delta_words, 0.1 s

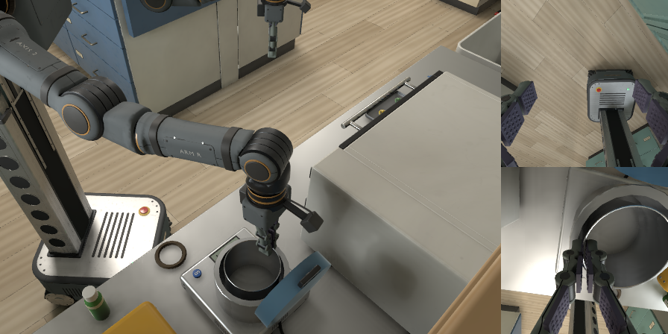R 36 699 425, 4 100 -6, -59 -2 -80, 2. L 68 724 1121, 0 100 0, -4 0 -100, 106. Camera 844, 0 75 66, 100 -1 0

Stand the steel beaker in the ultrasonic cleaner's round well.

R down 2 tipaway 0 open 16 L right 0 tipaway 0
